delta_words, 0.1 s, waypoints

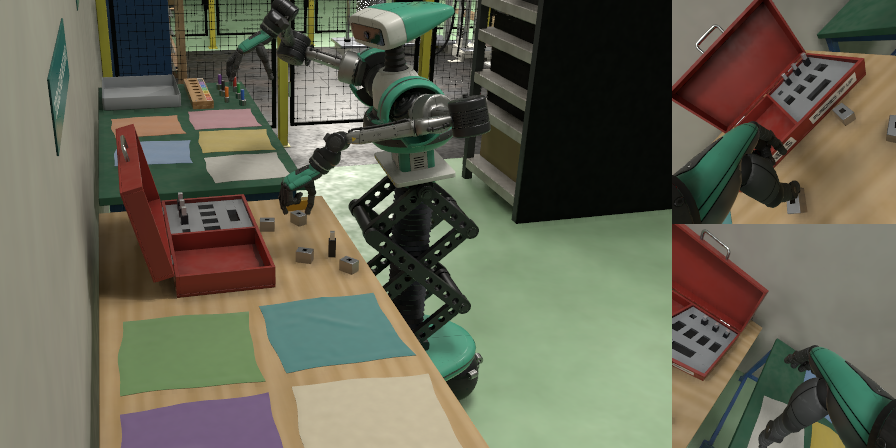R -238 576 2331, 0 100 0, -98 0 -19, 96, tips 15 -12 123, 21 106 124, 4 106 125, -13 107 122, -28 104 102. L -85 828 1928, -1 100 0, 100 1 5, 27, tips 15 -18 125, 15 -75 126, 6 -44 74, -10 -40 66, -21 -39 59. Base. Camera 951, 1 41 91, 100 -2 0

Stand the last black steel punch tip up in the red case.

R right 0 tipaway 0 L right 31 down 1 near 8 cw 1t500500500m500500501r500500499l500500500 B500500500
